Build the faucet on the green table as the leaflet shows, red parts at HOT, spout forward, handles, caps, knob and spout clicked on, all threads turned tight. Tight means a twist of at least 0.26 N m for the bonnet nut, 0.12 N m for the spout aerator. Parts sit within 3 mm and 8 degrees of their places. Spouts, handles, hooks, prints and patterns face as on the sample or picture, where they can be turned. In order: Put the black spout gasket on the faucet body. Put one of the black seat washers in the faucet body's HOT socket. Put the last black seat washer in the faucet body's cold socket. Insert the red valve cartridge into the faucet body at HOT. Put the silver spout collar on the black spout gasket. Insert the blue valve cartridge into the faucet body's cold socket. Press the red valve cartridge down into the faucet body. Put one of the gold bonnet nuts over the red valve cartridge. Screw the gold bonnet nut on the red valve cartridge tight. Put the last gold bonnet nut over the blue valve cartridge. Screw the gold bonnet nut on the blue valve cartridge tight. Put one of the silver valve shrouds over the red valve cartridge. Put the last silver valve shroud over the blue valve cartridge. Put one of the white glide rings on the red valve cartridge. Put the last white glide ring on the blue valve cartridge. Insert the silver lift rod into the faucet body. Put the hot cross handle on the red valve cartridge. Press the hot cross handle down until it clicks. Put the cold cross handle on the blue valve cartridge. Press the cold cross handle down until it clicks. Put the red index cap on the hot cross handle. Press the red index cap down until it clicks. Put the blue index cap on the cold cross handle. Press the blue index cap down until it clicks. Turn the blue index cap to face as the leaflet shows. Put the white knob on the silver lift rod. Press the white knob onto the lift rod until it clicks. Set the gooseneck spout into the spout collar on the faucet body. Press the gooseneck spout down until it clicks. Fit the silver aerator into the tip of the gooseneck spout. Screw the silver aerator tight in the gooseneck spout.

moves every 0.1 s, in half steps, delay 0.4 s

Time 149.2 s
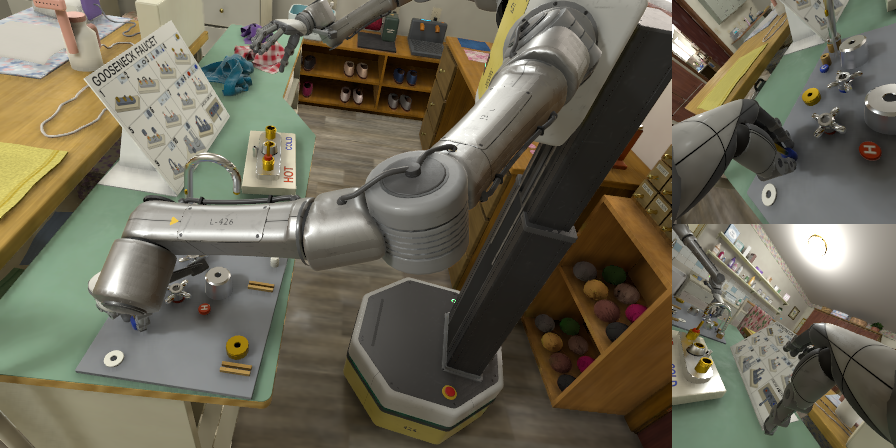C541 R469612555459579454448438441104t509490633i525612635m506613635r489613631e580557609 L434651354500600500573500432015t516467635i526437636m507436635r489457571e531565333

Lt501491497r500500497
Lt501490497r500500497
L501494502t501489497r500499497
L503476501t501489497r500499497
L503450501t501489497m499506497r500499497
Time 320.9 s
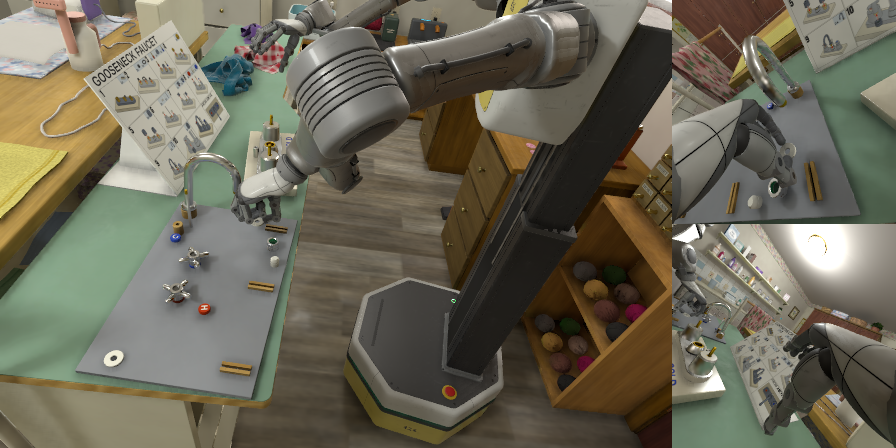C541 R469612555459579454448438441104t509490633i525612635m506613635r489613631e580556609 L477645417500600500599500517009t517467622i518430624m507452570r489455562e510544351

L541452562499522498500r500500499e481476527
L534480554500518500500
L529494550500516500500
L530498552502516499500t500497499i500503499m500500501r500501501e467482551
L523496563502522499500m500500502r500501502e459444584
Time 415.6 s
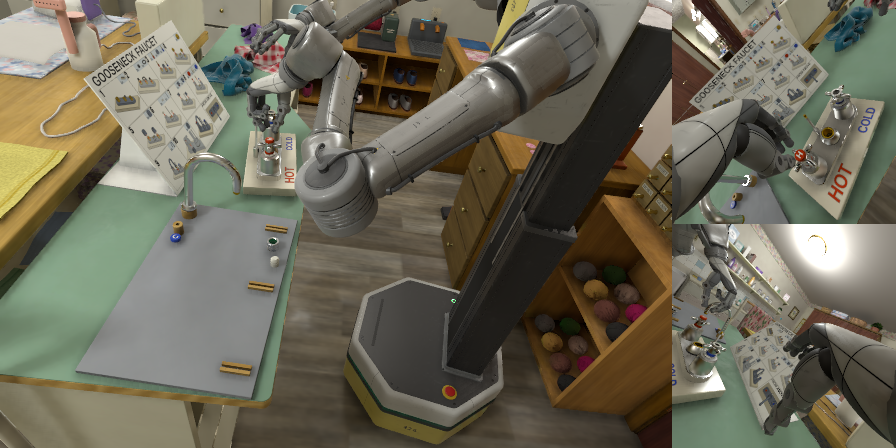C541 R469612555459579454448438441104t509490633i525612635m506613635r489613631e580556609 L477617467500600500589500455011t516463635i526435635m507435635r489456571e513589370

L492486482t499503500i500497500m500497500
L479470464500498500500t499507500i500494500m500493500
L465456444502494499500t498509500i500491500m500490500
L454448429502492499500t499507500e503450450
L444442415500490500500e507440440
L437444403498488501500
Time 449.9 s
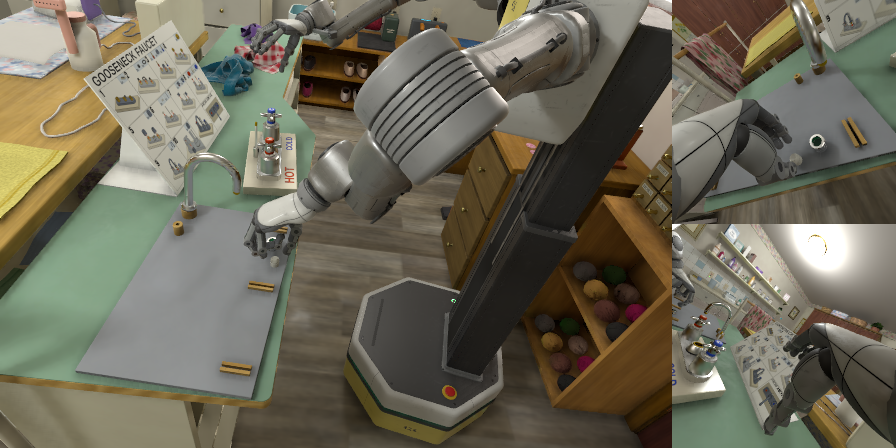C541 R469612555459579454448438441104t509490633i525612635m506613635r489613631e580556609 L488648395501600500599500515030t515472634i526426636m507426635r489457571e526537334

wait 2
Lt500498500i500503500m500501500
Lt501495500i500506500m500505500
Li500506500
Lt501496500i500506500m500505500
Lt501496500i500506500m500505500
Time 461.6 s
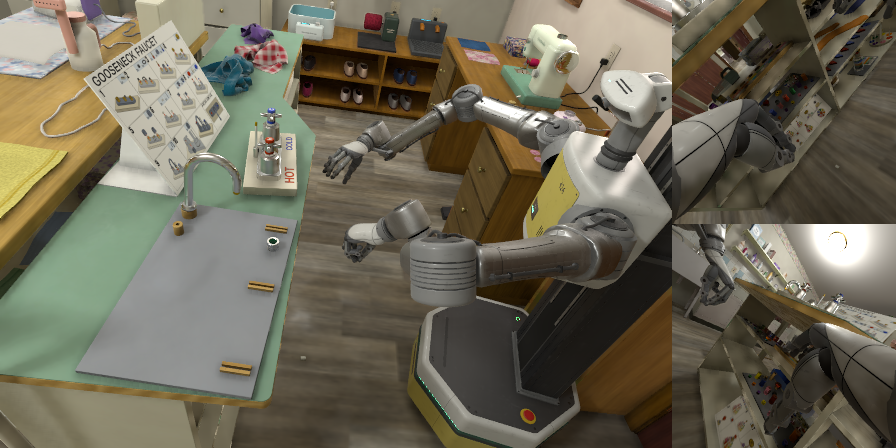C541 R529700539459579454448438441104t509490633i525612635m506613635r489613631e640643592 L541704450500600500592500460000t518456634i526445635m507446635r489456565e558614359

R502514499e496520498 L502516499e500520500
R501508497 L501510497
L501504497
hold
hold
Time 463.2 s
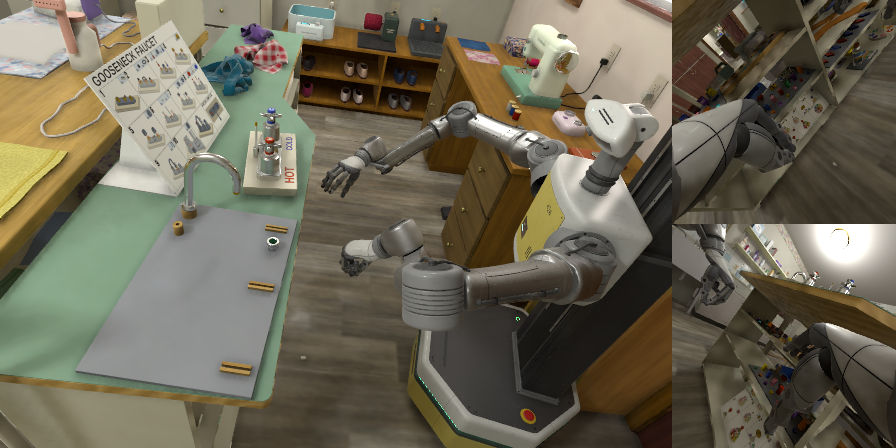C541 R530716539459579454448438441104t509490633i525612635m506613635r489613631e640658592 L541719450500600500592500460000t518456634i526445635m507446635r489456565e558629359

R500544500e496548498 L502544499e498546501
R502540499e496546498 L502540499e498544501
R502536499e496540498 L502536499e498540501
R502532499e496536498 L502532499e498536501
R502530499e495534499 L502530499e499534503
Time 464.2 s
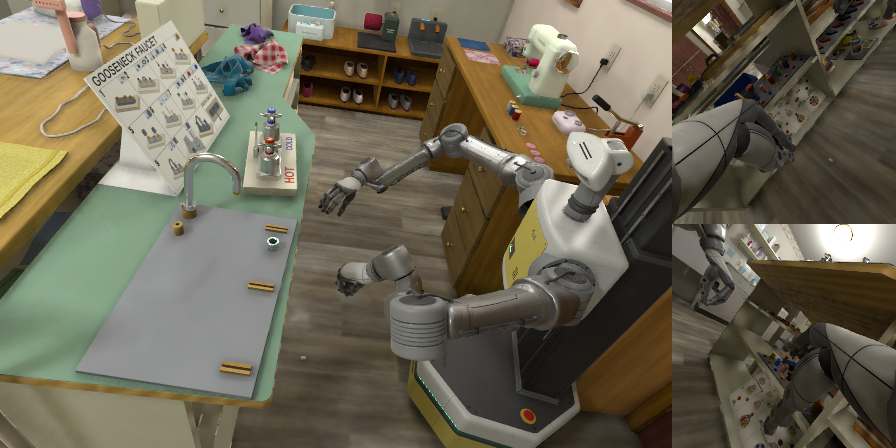C541 R530738539459579454448438441104t509490633i525612635m506613635r489613631e640680592 L541741450500600500592500460000t518456634i526445635m507446635r489456565e558652359

R502536499e496540498 L500536500e498540501
R502534499e496538498 L500534500e499536503
R502534499e496538498 L502536499e499538503
R502532499e496538498 L502534499e500538500
R500530500e496536498 L502530499e500534500
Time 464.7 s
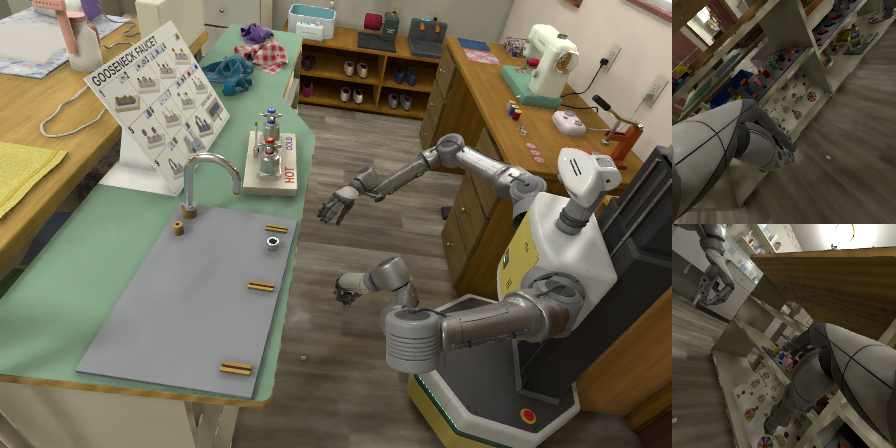C541 R530749539459579454448438441104t509490633i525612635m506613635r489613631e640691592 L541752450500600500592500460000t518456634i526445635m507446635r489456565e558663359

R500530500e496534498 L502530499e500532500
R502534499e496536498 L500534500e499536503
R502534499e497536499 L500534500e500536500
R501538497e496542498 L502538499e500542500
R501536497e496542498 L501538497e500542500
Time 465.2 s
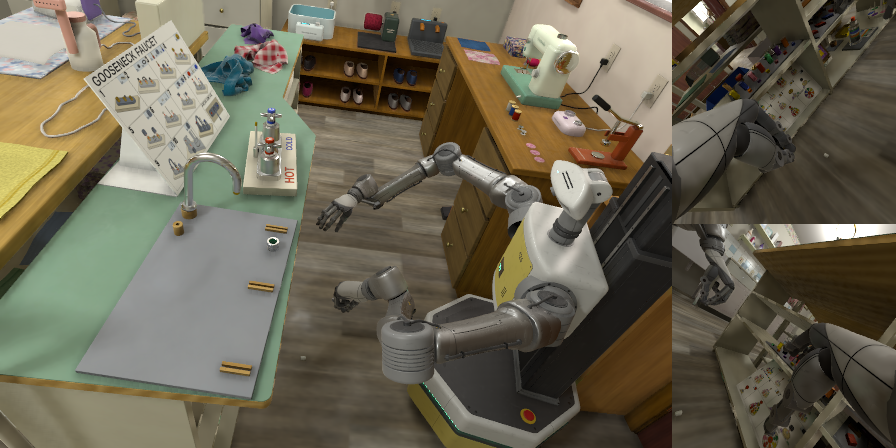C541 R529759539459579454448438441104t509490633i525612635m506613635r489613631e640701592 L541762450500600500592500460000t518456634i526445635m507446635r489456565e558672359

R500534500e497540499 L500536500e500538500
R500536500e497542499 L500536500e501540502
R502540499e497546499 L502540499e500544500
R502544499e496548498 L502546499e498548501
R500538500e496542498 L500540500e498542501
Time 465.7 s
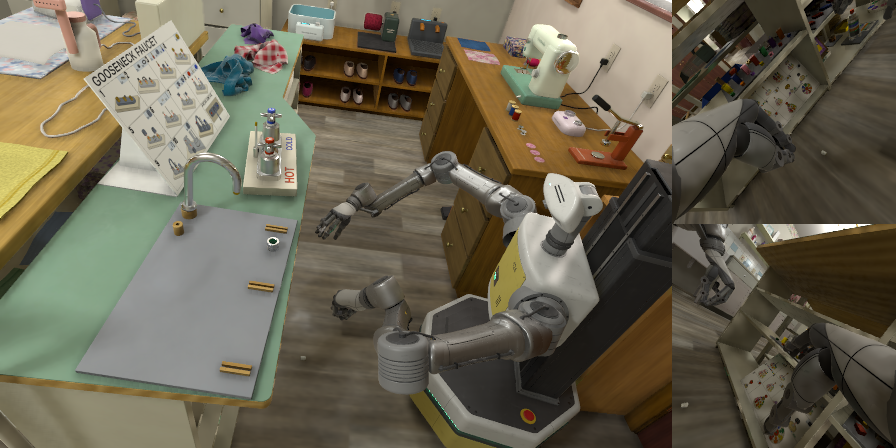C541 R530769539459579454448438441104t509490633i525612635m506613635r489613631e640711592 L541772450500600500592500460000t518456634i526445635m507446635r489456565e558682359

R500536500e496540498 L500536500e498540501
R502534499e497538499 L502534499e500538500
R502540499e497542499 L502540499e500542500
R502542499e497546499 L500542500e500544500
R500540500e497546499 L500542500e500544500
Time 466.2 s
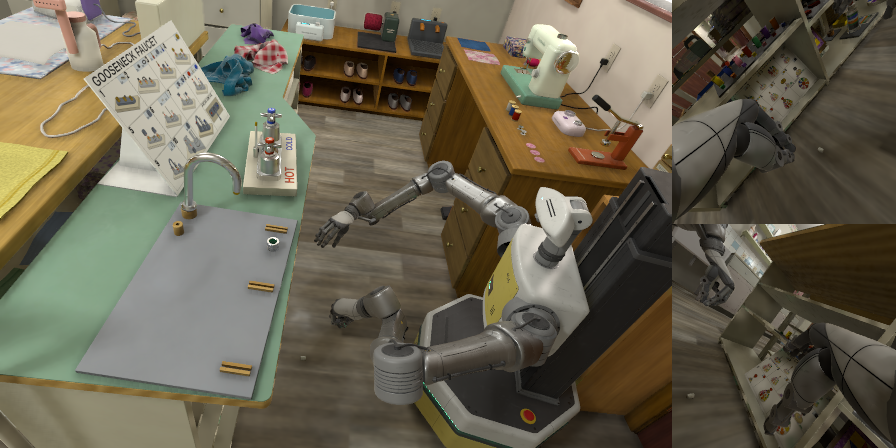C541 R529780539459579454448438441104t509490633i525612635m506613635r489613631e640722592 L541783450500600500592500460000t518456634i526445635m507446635r489456565e558693359

R500540500e497546499 L502542499e500546500
R500542500e496548498 L501544497e500546500
R501542497e496548498 L499544498e498546501
R501538497e496542498 L500538500e498542501
R502534499e497536499 L500532500e499538503
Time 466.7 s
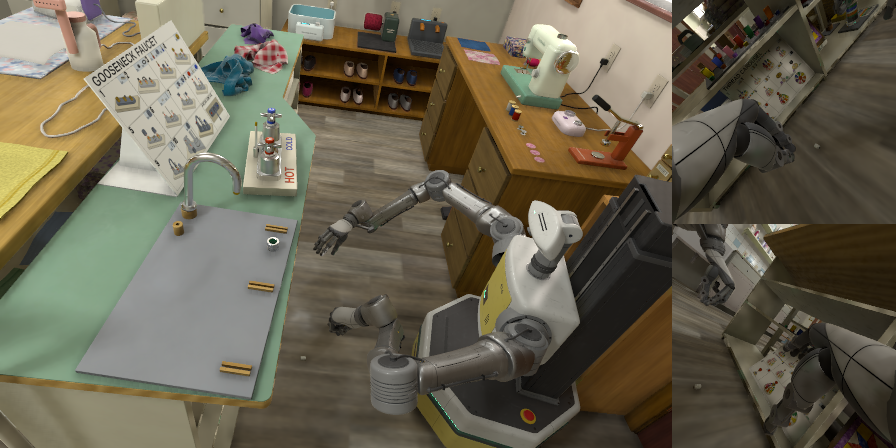C541 R530791539459579454448438441104t509490633i525612635m506613635r489613631e640734592 L541795450500600500592500460000t518456634i526445635m507446635r489456565e558705359

R500532500e497536499 L502532499e501534502
R500526500e498536501 L502528499e502532499
R500518500e500528500 L500520500e500526500
R502512499e499518498 L500514500e500516500
R502506499 Le499510503
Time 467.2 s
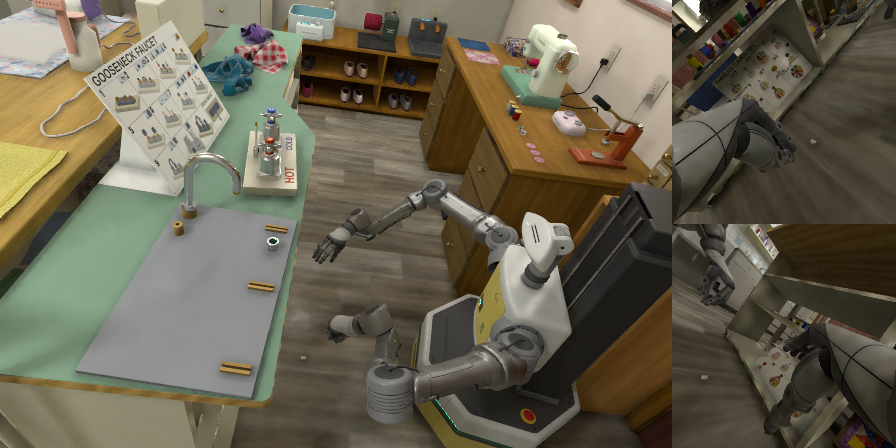C541 R530802539459579454448438441104t509490633i525612635m506613635r489613631e640745592 L541805450500600500592500460000t518456634i526445635m507446635r489456565e558716359

hold
R500498500
hold
hold
Lt500498499i499500500
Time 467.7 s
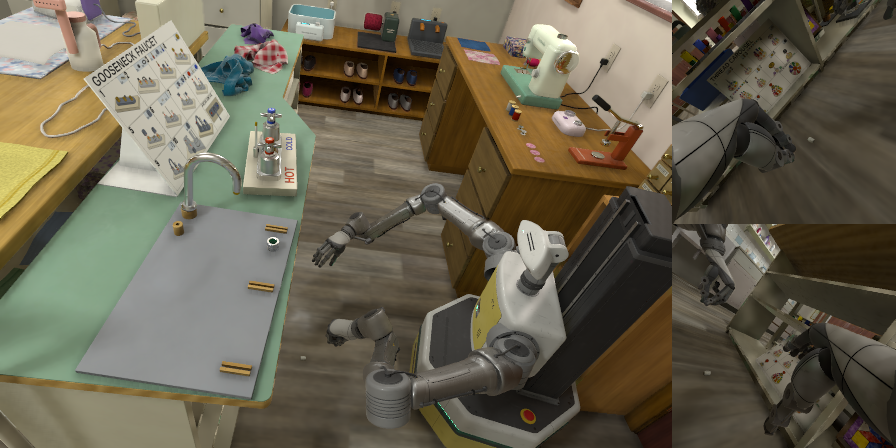C541 R530807539459579454448438441104t509490633i525612635m506613635r489613631e640751592 L541810450500600500592500460000t518456634i526445635m507446635r489456565e558721359

Lt498508501i502487503m499507493
Lt495525503i501469504m498513476r500500502
Lt494537502i496457501m499511459r500500504
Lt494538499i493462497m500500459r500501505
Lt496527497i494474495m502494474r500501504
Lt498518496i494487496
Li496495498m501498497
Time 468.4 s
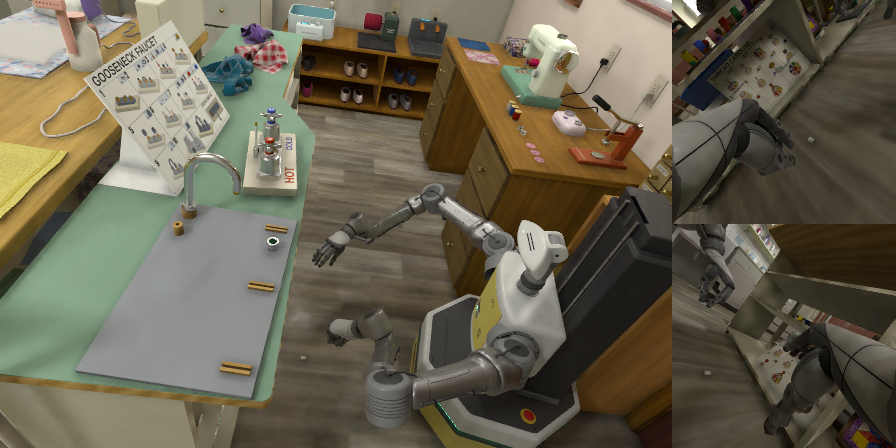C541 R530807539459579454448438441104t509490633i525612635m506613635r489613631e640751592 L541810450500600500592500460007t516466636i527430639m506454624r489456566e558721359

Lm500499499
hold
hold
L491512505502510499500t501494501i500508501
L480524509504520495500t502490501i500512501
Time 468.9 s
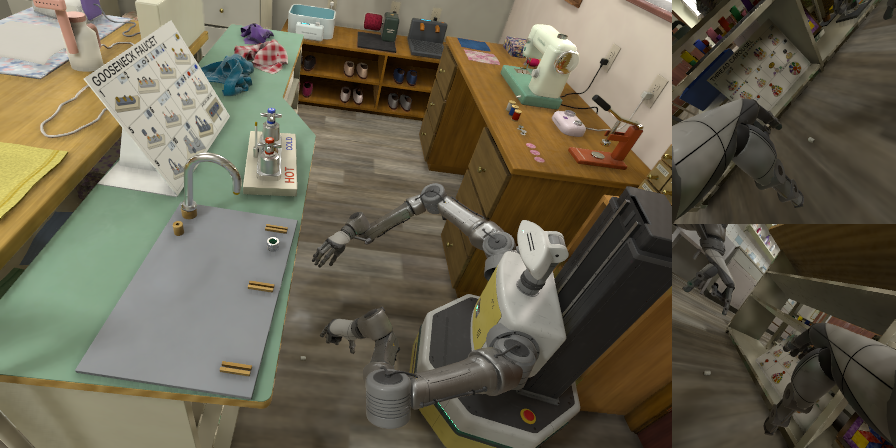C541 R530807539459579454448438441104t509490633i525612635m506613635r489613631e640751592 L541810450500600500592500460072t509509633i517388634m507453581r489457571e558721359

L473534513505528493500t502489501i500513501
L468538516505532493500t502490500i500510500
L466540517508534493500t502490500i500510500
L464540518508536493500t502489500i500510500
L464542518507536492500t502489500i500510500e489510529
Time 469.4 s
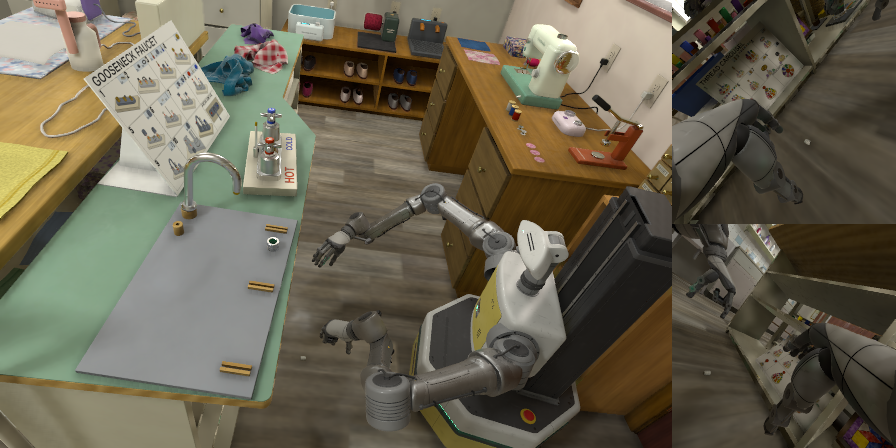C541 R530807539459579454448438441104t509490633i525612635m506613635r489613631e640751592 L539813451503600501587498451060t510502634i517398635m507453581r489457571e558723358

L464542518507536492500t502490500i500511500e486504543
L464542521509536492500t502490500i500511500e484500548
L465540520509534492500t501492500i499505500
L464542518508534493500t501493500i499504500
L463542519506536494500t499501500i500504500m500500499
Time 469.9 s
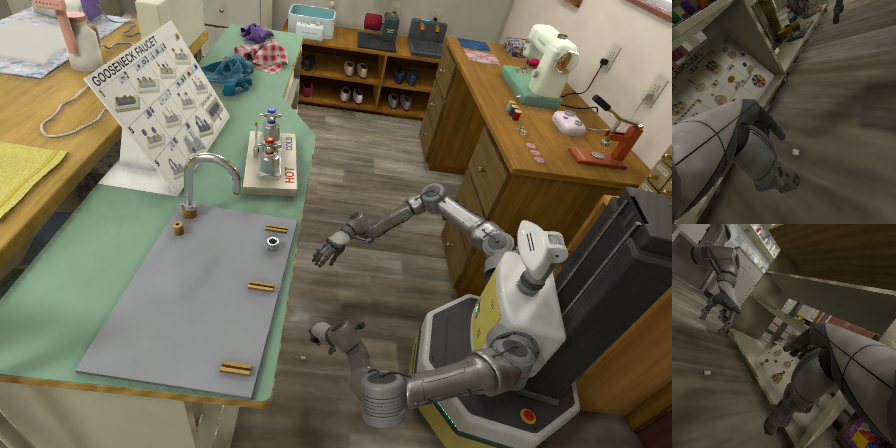C541 R530807539459579454448438441104t509490633i525612635m506613635r489613631e640751592 L530825457511599504567495426035t513485634i517415635m507453581r489457571e557727361

L463538519506534494500t500497499i501510498m500500497r500499498
L464536521508534493500t500499500i500501500m500500501r500499500e492534606
L471534517507536492500i500501500m500500501r500500501e497560578
Re496504498 L480532514505534493500t500495500i500503500m500500499r500500499e501578553
L483544510504522495500t500498500i499499500m500500501r500501500e504596530
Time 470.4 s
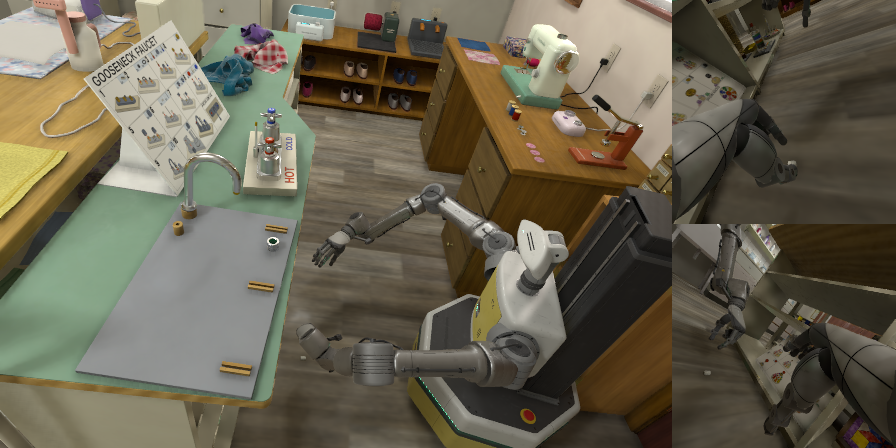C541 R530807539459579454448438441104t509490633i525612635m506613635r489613631e640751592 L520837462520598505538497407021t514477634i516425635m507453580r489457571e552725382

L483562510503510498500i499497500m500500501r500500501e510606522
L490558506r500500501e511594507
L497540502t500501500e509568499
L497520499e506538499
Le503518501
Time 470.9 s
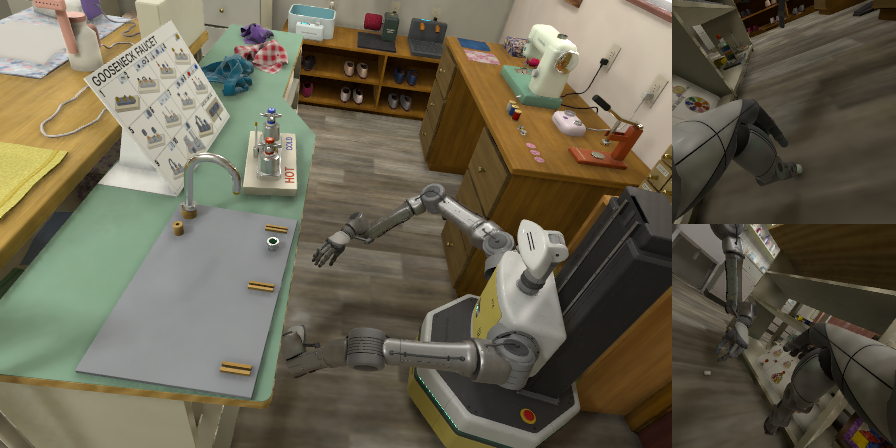C541 R530807539459579454448438441104t509490633i525612635m506613635r489613631e640751592 L513848466527596503512500401015t515472634i516428635m507453580r489457571e552740400

hold
hold
L502498499500500500500
hold
hold
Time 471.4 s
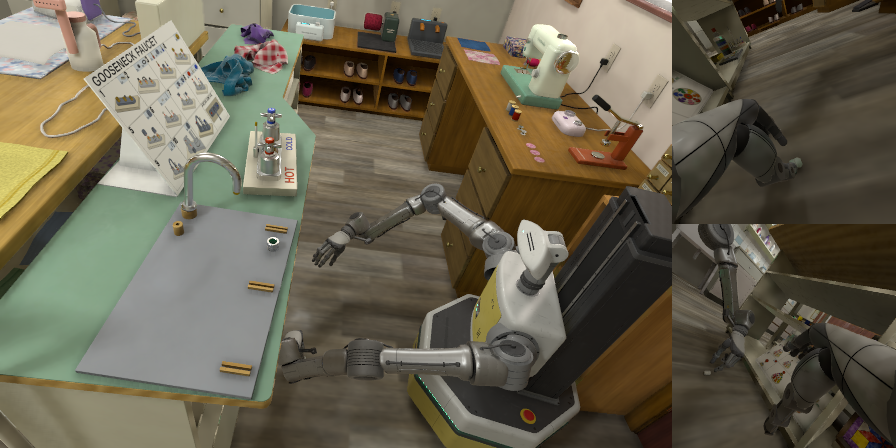C541 R530807539459579454448438441104t509490633i525612635m506613635r489613631e640751592 L512856467527596503511500401018t515473634i516425635m507453580r489456571e554755401

hold
L502500499499500510500
L504500500498500520500e495486468
L507498500496500525500
L507500500497500527500
L507500500497500532500
L509502499497500534500
L510500501497500534500
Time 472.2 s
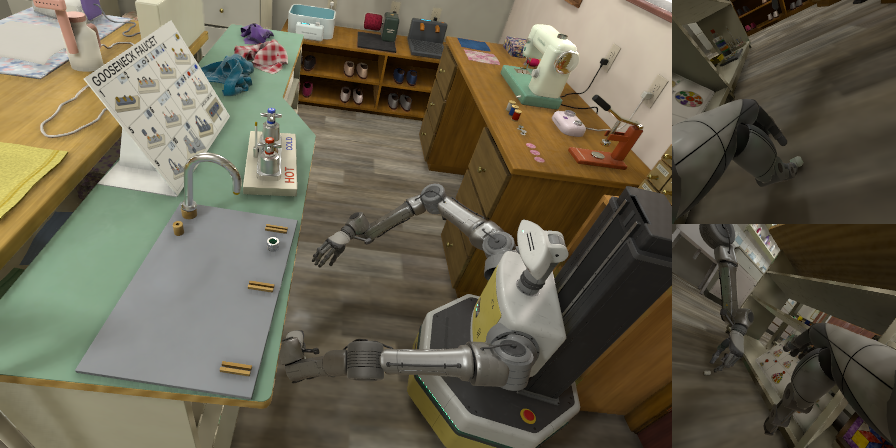C541 R530807539459579454448438441104t509490633i525612635m506613635r489613631e640751592 L512857467520598502511500401018t515473634i516425635m507453580r489456571e553752398

L510502501497502534500
L507502500496502537500
L509504499496500537500
L509504499497500534500
L507504500497500534500
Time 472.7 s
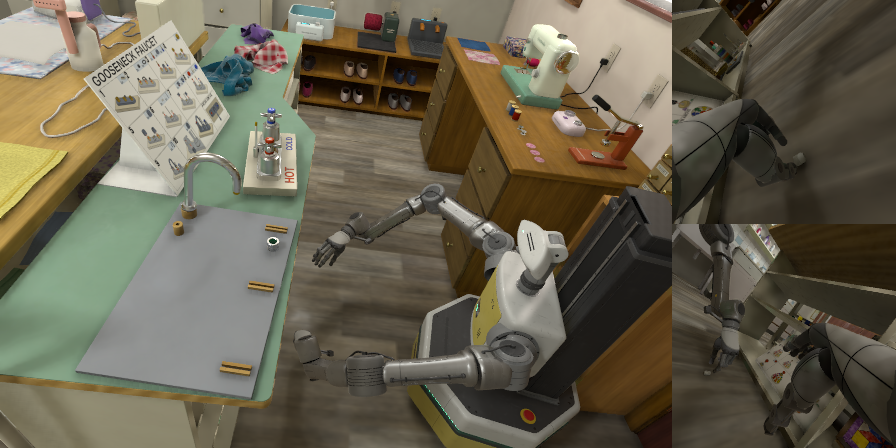C541 R530807539459579454448438441104t509490633i525612635m506613635r489613631e640751592 L513857467491600499511500401018t515473634i516425635m507453580r489456571e553750386

L507504500497500534500
L507506500498500536500
L507506500498500536500
L507506500497500534500
L507504500496502530500
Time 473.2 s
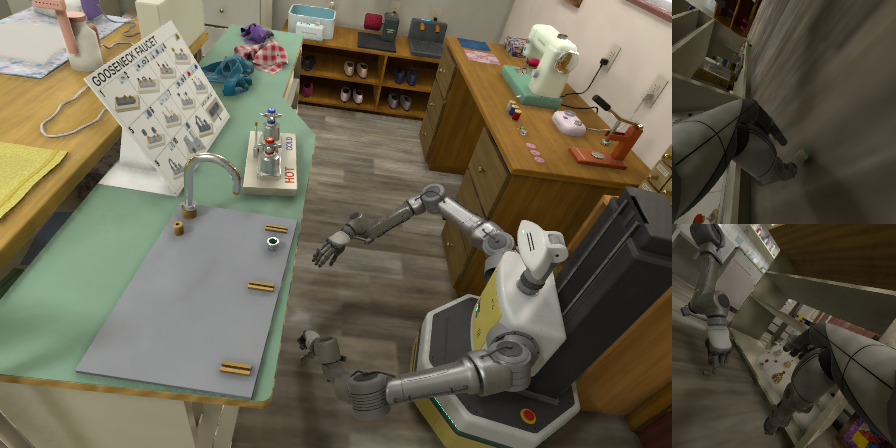C541 R530807539459579454448438441104t509490633i525612635m506613635r489613631e640751592 L514858467459591495511500401018t515473634i516425635m507453580r489456571e555759377

L507504500496502525500
L505504501497500523500
L503504501498500520500
L502502499500500512500
hold
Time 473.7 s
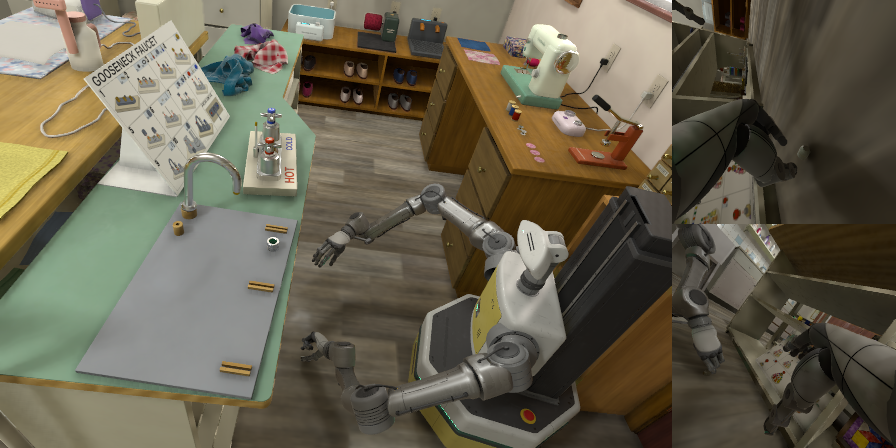C541 R530807539459579454448438441104t509490633i525612635m506613635r489613631e640751592 L515859467433574493511500401018t515473634i516425635m507453580r489456571e559770374

hold
hold
hold
hold
hold
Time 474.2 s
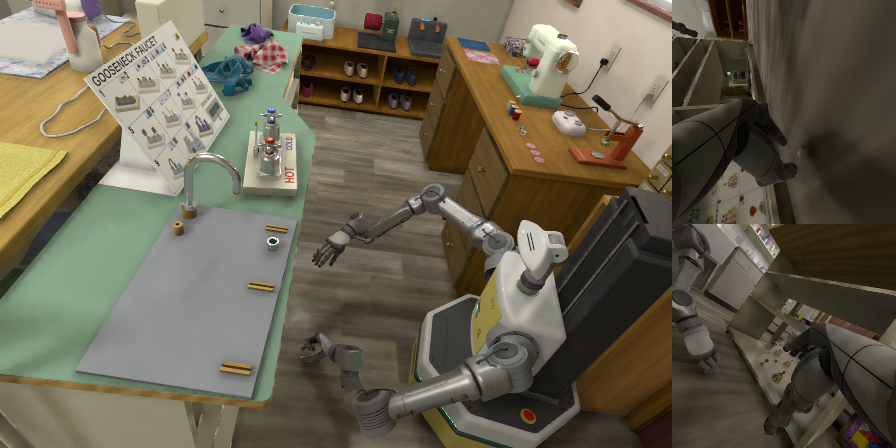C541 R530807539459579454448438441104t509490633i525612635m506613635r489613631e640751592 L515860467424564492511500401018t515473634i516425635m507453580r489456571e561775375

hold
L501516497500502500500
L501532497500506500500
L502534499
L502524499
L502512499
L500502500
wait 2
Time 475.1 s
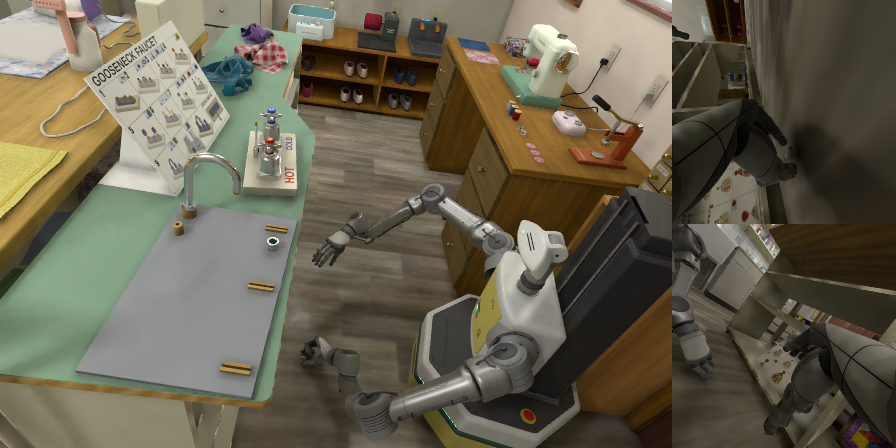C541 R530807539459579454448438441104t509490633i525612635m506613635r489613631e640751592 L515866466424564494508500400018t515473634i516425635m507453580r489456571e564781375

Lt500499500
Lt501495500i501504500
hold
Li500504500
Lt500497500i500505500
Lt500497500i500505500
Li501506500
Lt501496500i501507500
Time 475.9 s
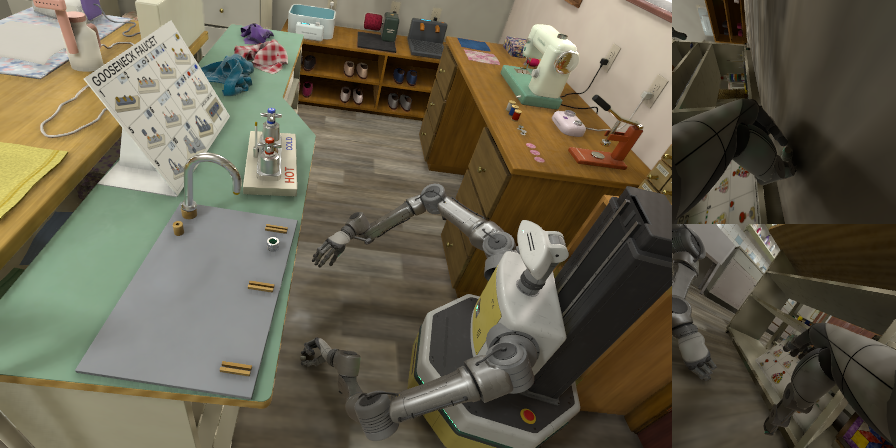C541 R530807539459579454448438441104t509490633i525612635m506613635r489613631e640751592 L515867466424564494508500400013t515469634i516427635m507453580r489456571e564781375

Li501507499
Lt500496500i501509499
Lt500496500i501508499
Lt500498499i501505498
Lt501492497i502510496m500500498r500500498
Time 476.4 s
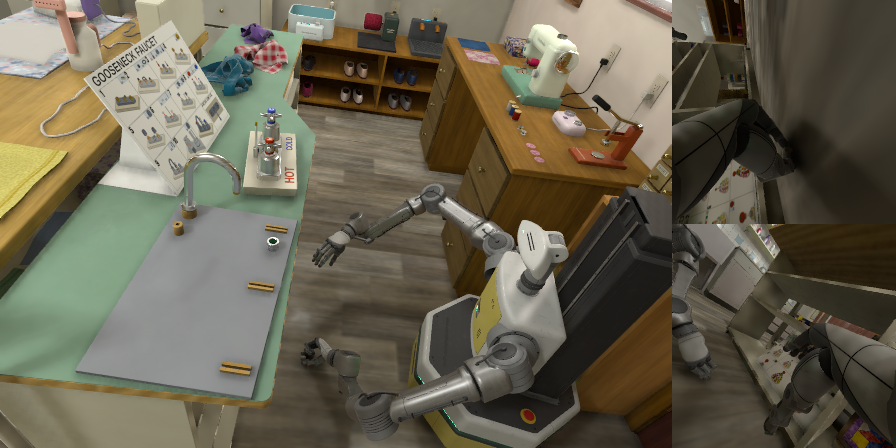C541 R530807539459579454448438441104t509490633i525612635m506613635r489613631e640751592 L515867467424564494508500400008t516466634i516430636m507453580r489456571e564781375

Lt501487496i502515495m500500496r500500497
Lt501486495i502515495r500500497
Lt501486496m500500497r500500497
Lt501487496m500500497r500500497
Lt501487496m500500497r500500497
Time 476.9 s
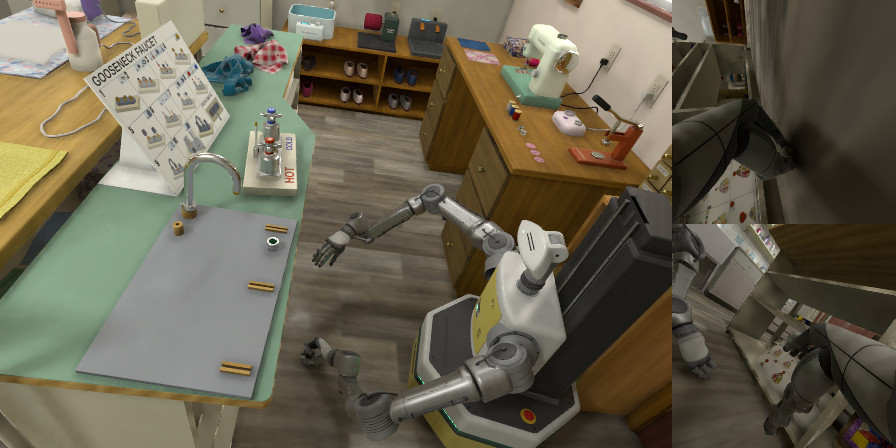C541 R530807539459579454448438441104t509490633i525612635m506613635r489613631e640751592 L515866467424564494508500400004t516464634i517434636m507453580r489456571e564781375

Lt501487496m500500497r500499497
L500498500t501487496m500500497r500499497
L500484500t501487496m500500497r500499497e492486502
L499468498t501489497i502512496m500500497r500499497e487472498
L498448501t500493498i501508498m500500497
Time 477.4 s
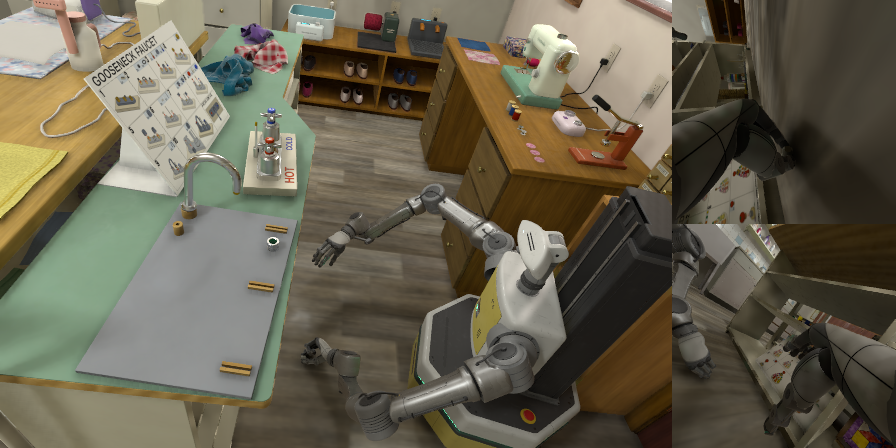C541 R530807539459579454448438441104t509490633i525612635m506613635r489613631e640751592 L515866466424564494508500400003t516463634i517435636m507453574r489456566e564781375

L501440502t500494498i501506498m500499498r500499499
L500444500t500494498m500499500r500499501
L500458500t500494498r500500501
L500476500r500500501
L500492500
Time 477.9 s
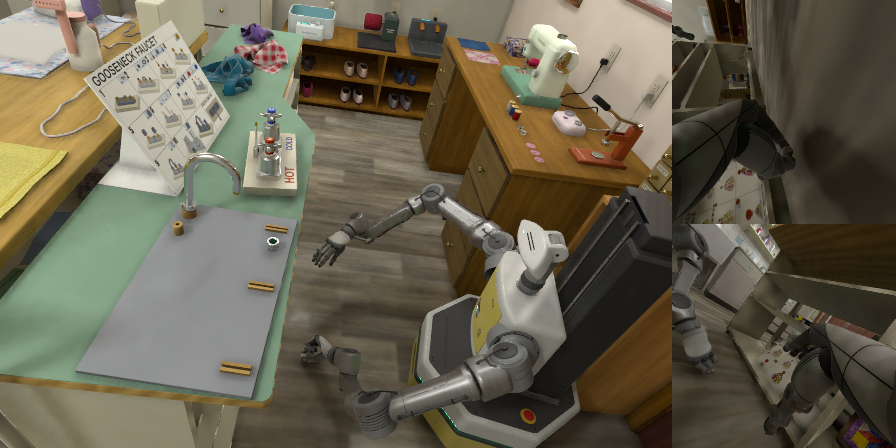C541 R530807539459579454448438441104t509490633i525612635m506613635r489613631e640751592 L515861466424564494508500400004t516464634i517435635m507453570r489455561e562776374

hold
hold
L503492485505496493500e499490487
L505486465510492485500e501480465
L506480450513490479500e507478445
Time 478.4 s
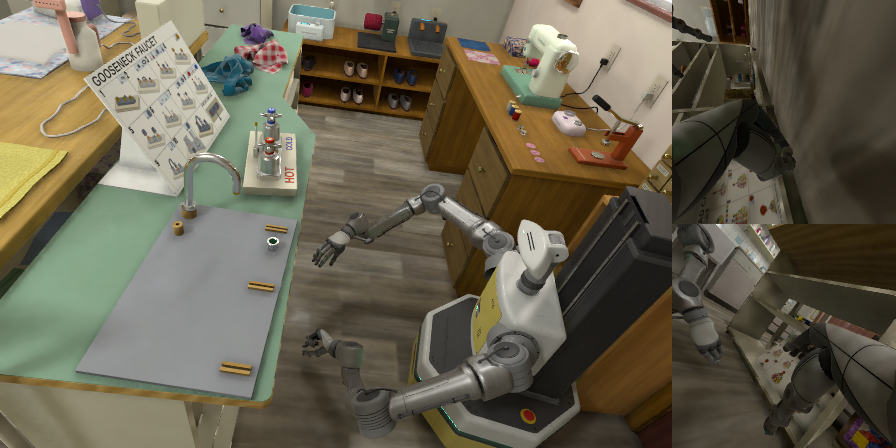C541 R530807539459579454448438441104t509490633i525612635m506613635r489613631e640751592 L515852466424564494508500400005t516464634i517435635m507452569r489454562e560769372

L506478443514488473500e513476435
L507476436516486472500e515472431
L507476436516486472500i501506499r500500501
L507476436516486472500t501492498i501507498
L507476436516486472500t501493499i501506499
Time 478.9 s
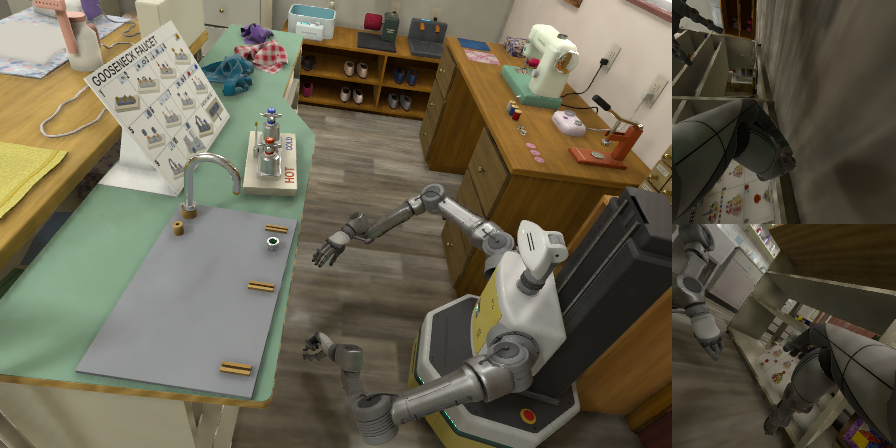C541 R530807539459579454448438441104t509490633i525612635m506613635r489613631e640751592 L517850460431572494513505401005t516464634i517435635m507452569r489454562e560766365

L509478435516486472500
L509478435516486472500i501507498
L506478434517486469500t501494498
L507478436517486469500
L506478434516486472500
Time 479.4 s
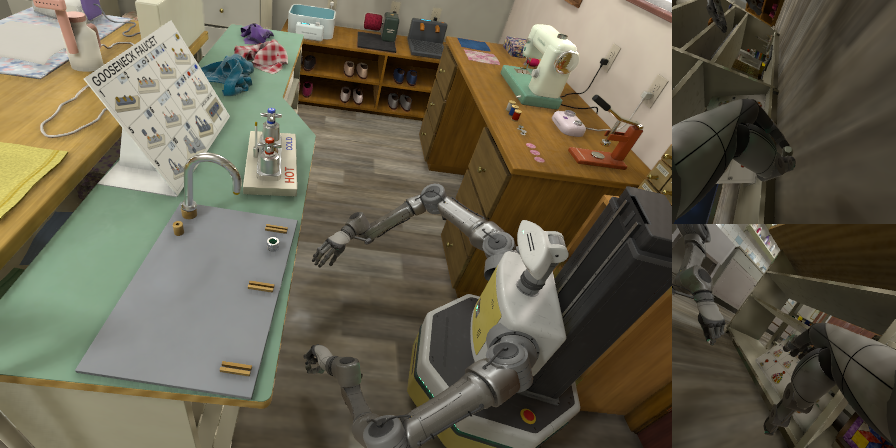C541 R530807539459579454448438441104t509490633i525612635m506613635r489613631e640751592 L520844441455589500530515406004t516464634i517434636m507452569r489454563e567757343

L506480434516486472500
L509480435516486472500m500500501
L509480435516486472500
L508480433516486472500
L506480434515486470500
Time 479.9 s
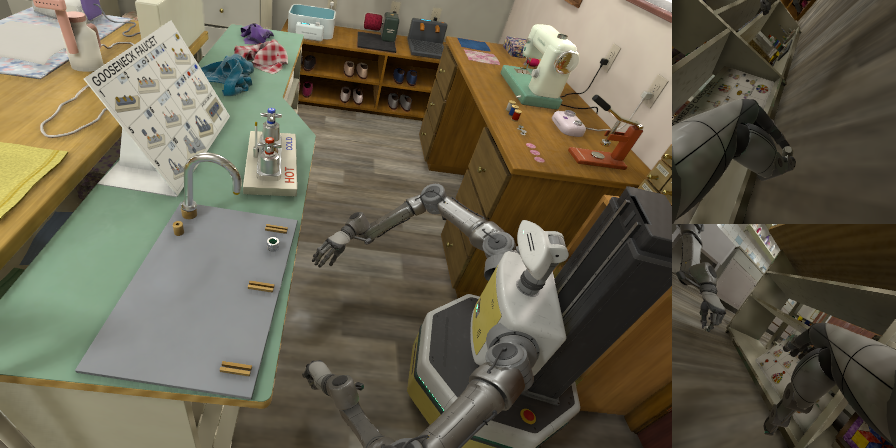C541 R530807539459579454448438441104t509490633i525612635m506613635r489613631e640751592 L522839426478597509545518413004t516464634i517435636m507452569r489454563e575751330

L507480436515486470500
L508480433516486472500t502492498
L508480433518486471500t502493498i501506498
L509480435518488471500e519478485
L509482435515488470500
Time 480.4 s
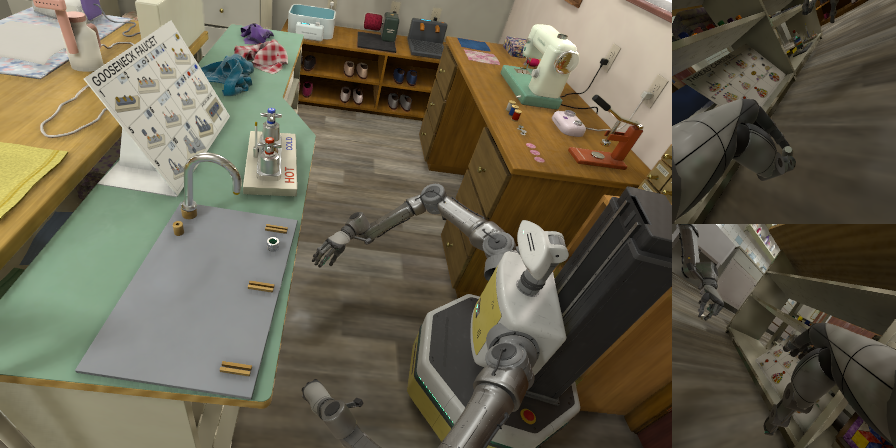C541 R530807539459579454448438441104t509490633i525612635m506613635r489613631e640751592 L525834408502597522561516422004t516464634i517435636m507452570r489454563e584742320

L509484432515486470500i501507498
L508482438514486473500t502492498i501509498m500500499r500500499
L508484442514488476500t501494498i500507498
L506488455511492480500
L504492467507494484500i501506498m500500501
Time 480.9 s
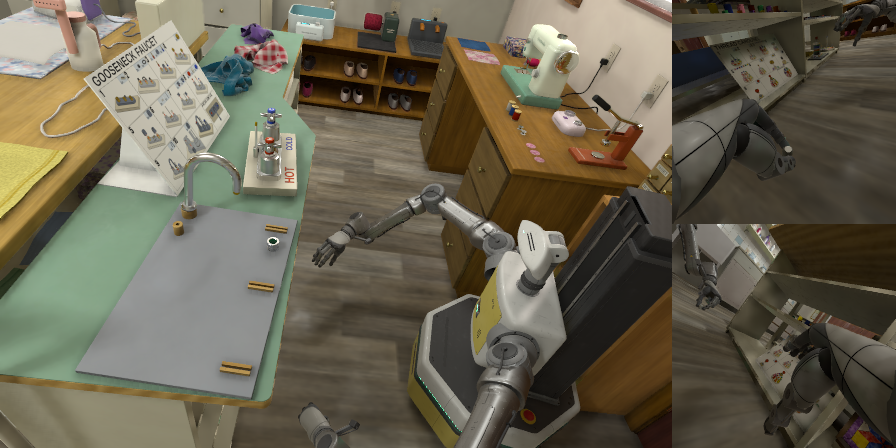C541 R530807539459579454448438441104t509490633i525612635m506613635r489613631e640751592 L528828391524589539574510433004t516464634i517435636m507452570r489454563e590734315

L503494485r500500501
L501496495501498497500
hold
hold
hold
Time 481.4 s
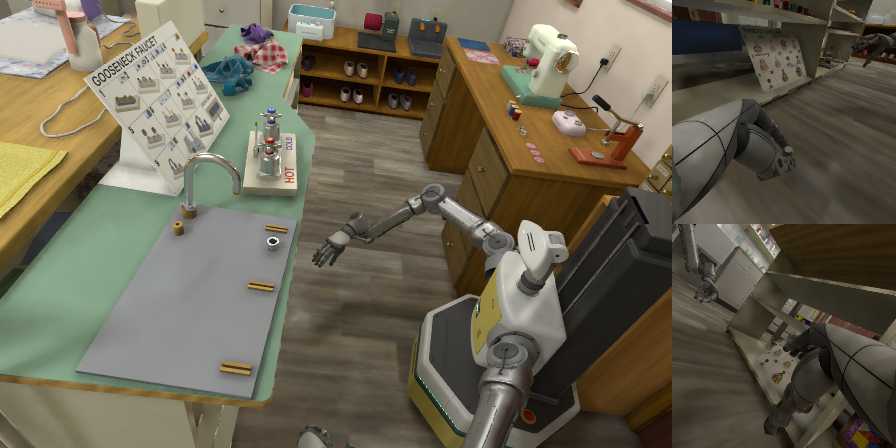C541 R530807539459579454448438441104t509490633i525612635m506613635r489613631e640751592 L530824378537577552581501441005t516464634i517435635m507452570r489454562e593731313

R500496500 L501496502
R500490500e497490499 L501490502e498492501
R503482501e497482499 L500482500e498484501
R503474501e499476498 L500474500e498478501
R500470500e497472499 L500468500e496472500
R500464500e497468499 L502464499e498468501
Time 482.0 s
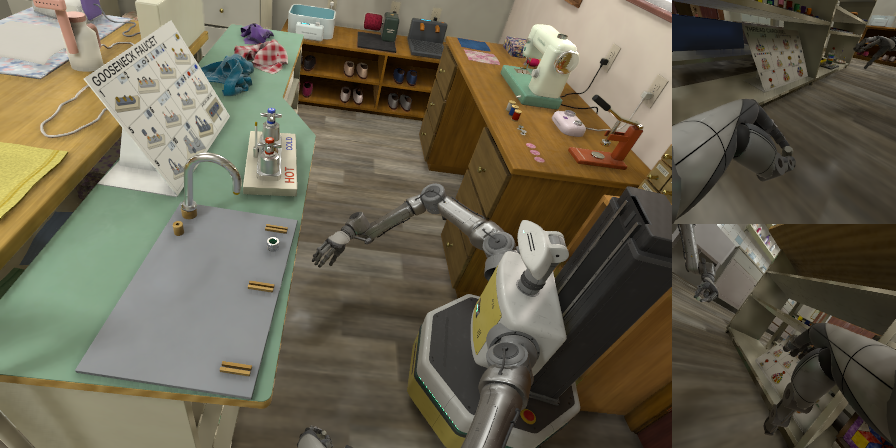C541 R529806539459579454448438441104t509490633i525612635m506613635r489613631e640751592 L531824377537577552582500442004t516464634i517435635m507452570r489454563e593731313

R500456500e500464500 L501456502e500464500
R500448500e500458500 L501448502e500458500
R502456499e497460499 L500454500e498460501
R502458499e497460499 L500458500e497462502
R501462502e497464499 L500460500e497464502
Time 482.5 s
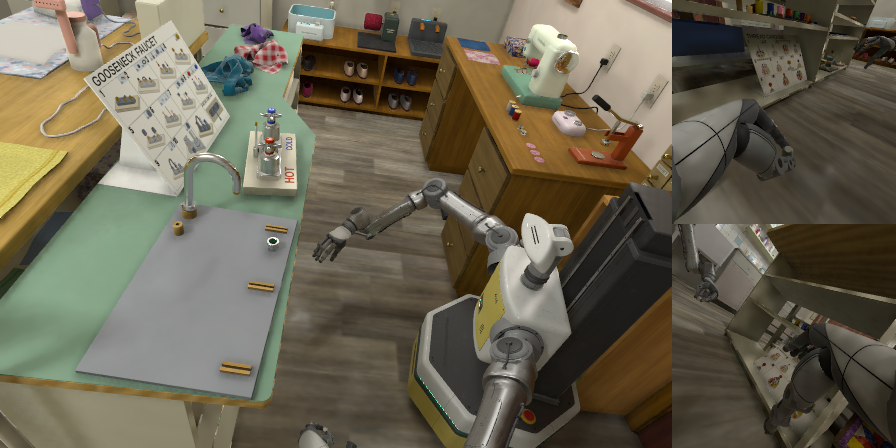C541 R530797539459579454448438441104t509490633i525612635m506613635r489613631e640741593 L531814377537577552582500442004t516464634i517435635m507452570r489454563e593722313

R501462502e497466499 L500462500e498466501
R500466500e496468498 L501466502e498470501
R500462500e496466498 L503462501e497466502
R500458500e497462499 L502458499e497460502
R502462499e499466498 L500462500e498466501
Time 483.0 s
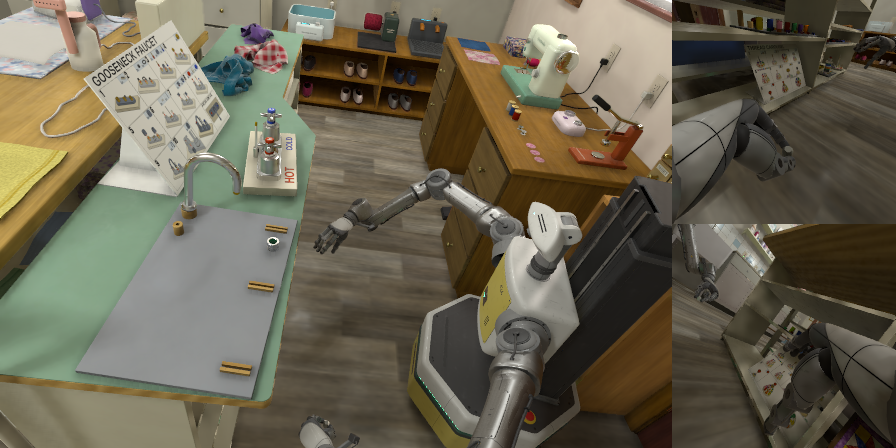C541 R530787539459579454448438441104t509490633i525612635m506613635r489613631e640732593 L531804377537577552582500442004t516464634i517435635m507452570r489454563e593713313

R502462499e499466498 L500462500e498466501
R501460502e496462498 L500460500t502493499e497464502
R501458502e496460498 L501456502t502493499e497460502
R502454499e497458499 L501454502t503493499e497458502
R502456499e497460499 L502454499t503494498e498460501
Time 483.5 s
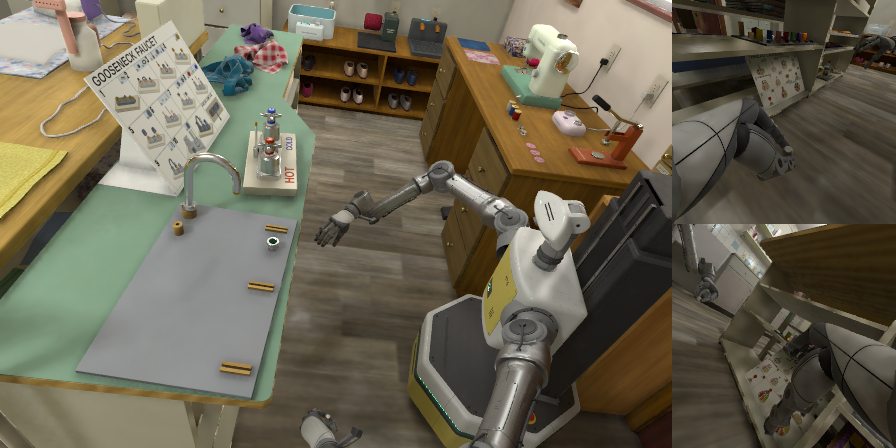C541 R530777539459579454448438441104t509490633i525612635m506613635r489613631e640722593 L531794377537577552582500442004t516464634i517435635m507452570r489454563e594703312

R500458500e497462499 L502458499t503494498e498462501
R500462500e497466499 L500462500e497466502
R503470501e497472499 L500468500t503494498e497472502
R503470501e498474497 L502470499t503494499e498474501
R500460500e496466498 L501462502t503494499e498466501
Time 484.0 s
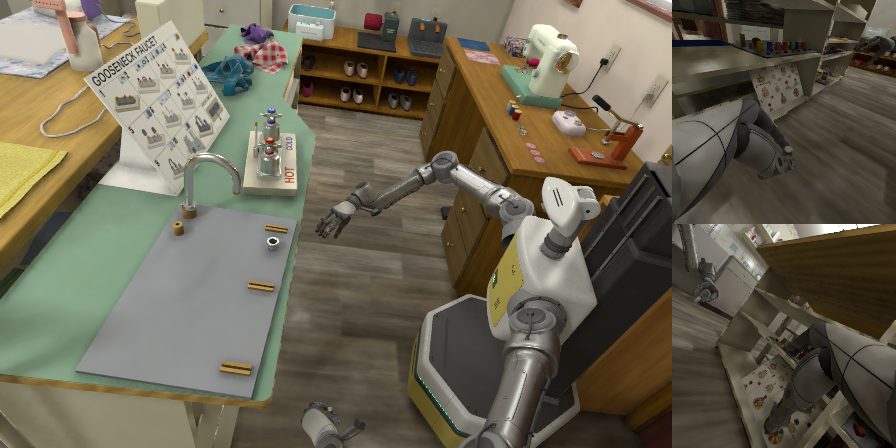C541 R530766539459579454448438441104t509490633i525612635m506613635r489613631e640711593 L531783377537577552582500442004t516463634i517434636m507452571r489454563e594692312

R500456500e496460498 L501456502t503494499e497460502
R503460501e496460498 L501458502t503494498e497460502
R503458501e496458498 L500456500t503494498e497460502
R500452500e497456499 L502452499t503494498e497456502
R500458500e497462499 L502458499t503494499e498462501
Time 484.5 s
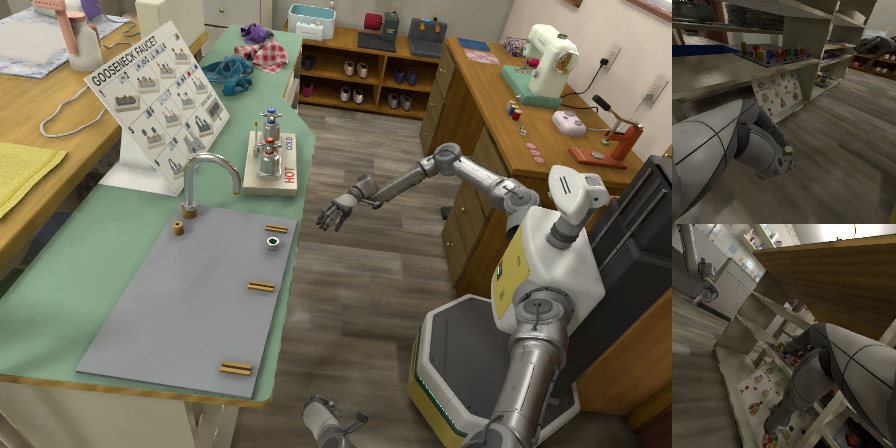C541 R529756539459579454448438441104t509490633i525612635m506613635r489613631e640702593 L531773377537577552582500442004t516464634i517434635m507452571r489454563e594682312

R502466499e496470498 L501466502t503494499e497470502
R502462499e496464498 L500462500t503494499e497466502
R501454502e497458499 L500454500t503493498e497460502
R501460502e497464499 L503460501t503493498e497464502
R502466499e497470499 L503464501t503494498e496468500
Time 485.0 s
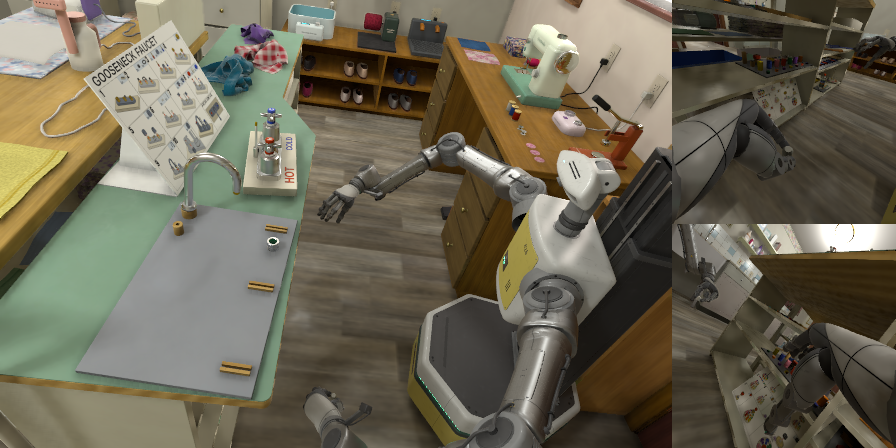C541 R530745539459579454448438441104t509490633i525612635m506613635r489613631e640690593 L531763377537577552582500442004t516464634i517435635m507452571r489454563e594671312

R502464499e496468498 L500464500t503494498e497468502
R503460501e496464498 L500460500t503494498e497464502
R501456502e496460498 L503456501t503494499e497460502
R500452500e496456498 L503452501t503494499e498458501
R502454499e496456498 L500452500t503494499e497458502
